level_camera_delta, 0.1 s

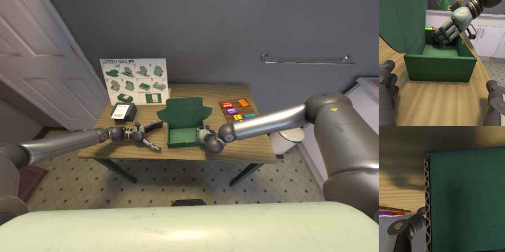R 83 623 423, -9 66 75, -99 -2 -10, 3, tips 0 -14 143, 23 7 145, 0 7 144, -23 8 144. L -168 616 385, 97 24 7, 7 2 -100, 126, tips 0 82 141, 23 -80 143, 0 -80 144, -23 -80 144. Base. Camera 1459, 0 80 59, 100 0 0

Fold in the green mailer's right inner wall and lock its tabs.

R499502500501501500497t500519491i500494498m500488494r500485492 L487483487512513515500t500489504i500511503m500511503r500511503 B500500500
